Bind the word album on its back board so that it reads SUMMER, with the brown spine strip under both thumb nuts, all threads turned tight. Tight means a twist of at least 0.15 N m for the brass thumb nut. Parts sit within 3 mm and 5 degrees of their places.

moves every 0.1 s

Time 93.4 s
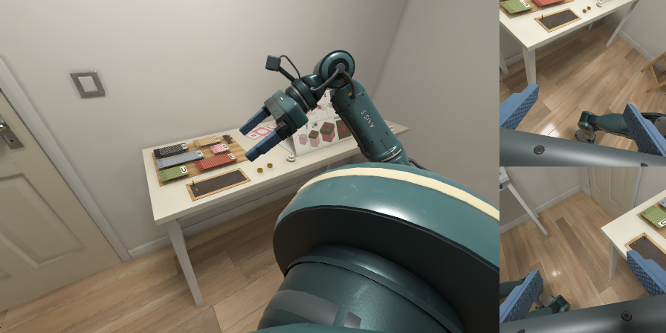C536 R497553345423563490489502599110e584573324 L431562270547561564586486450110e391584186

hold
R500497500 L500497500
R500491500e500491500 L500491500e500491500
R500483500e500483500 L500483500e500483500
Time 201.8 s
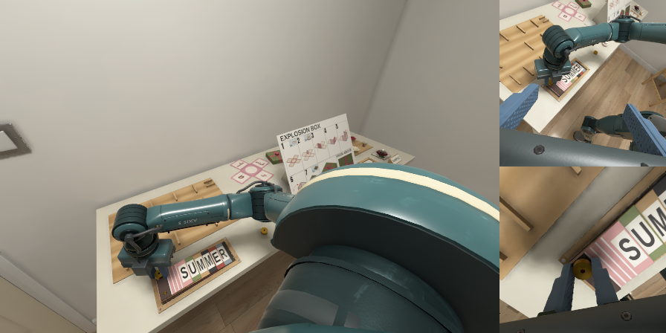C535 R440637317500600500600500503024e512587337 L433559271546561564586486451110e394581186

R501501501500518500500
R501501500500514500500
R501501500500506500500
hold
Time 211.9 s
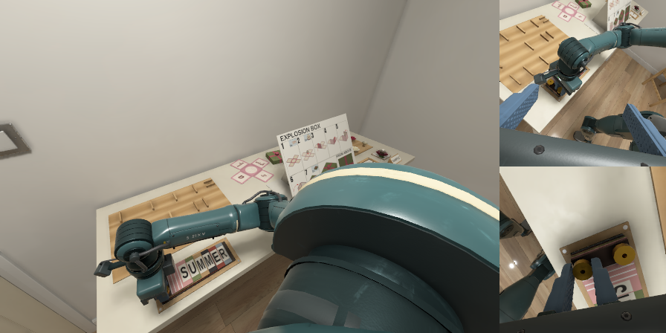C535 R447636306500600499470501595024e515592334 L433559271546561564586486451110e394581186

R500501502501557500500e500499501
R500501502500557499500e500499501
R500501502500557499500e500501499
R500501502501557499500e500500500
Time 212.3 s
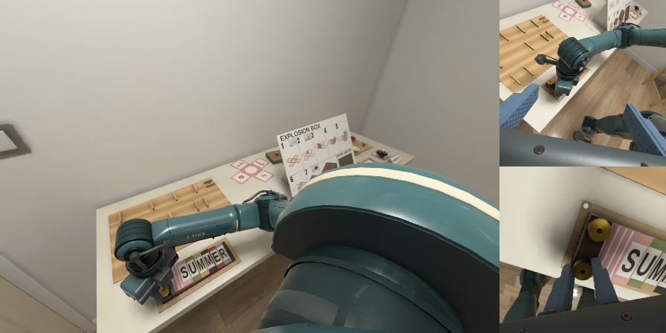C535 R447636306501600499540501591024e515592334 L433559271546561564586486451110e394581186

R500501501501557500500e500501499
R500501501501557500500e500500500
R500501501500556499500e500500500
R500501501500556499500e500501499
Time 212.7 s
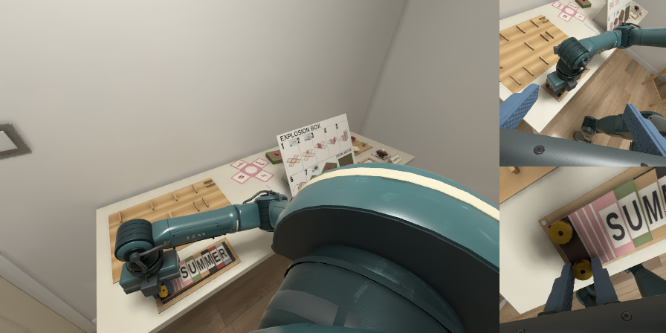C535 R447636306500600499597500523024e516592334 L433559271546561564586486451110e394581186

R500501501500557500500e500500500
R499500501501557500500
R499500501500556499500
R499500502500552500500
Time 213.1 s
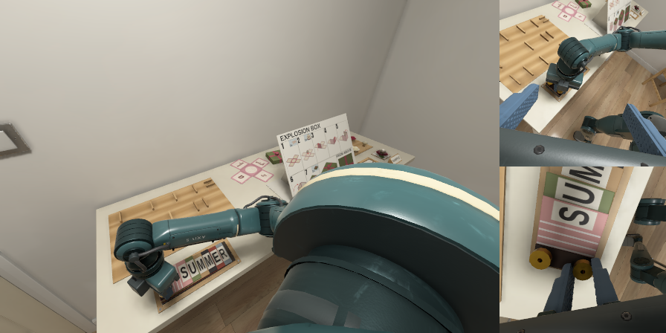C535 R447636306501600499583499444024e516595332 L433559271546561564586486451110e394581186

R500501502501534500500
hold
hold
R499500502500500500500
hold
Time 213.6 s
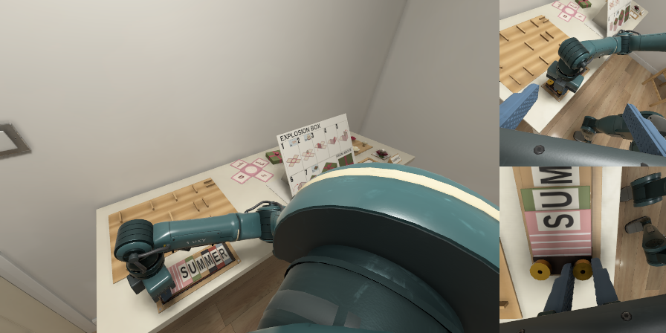C535 R447636306500600500570499429024e516597330 L433559271546561564586486451110e394581186

R499501502500500500510
hold
R500500500
hold
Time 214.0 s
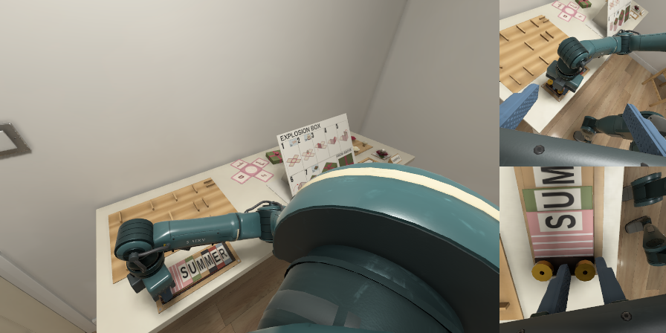C535 R446638304500600499571499430034e516599328 L434561268545561565587486453110e396583183

R500500499500496500500
R500500500500478500500
R500500500500459500500
R500499500500449500500
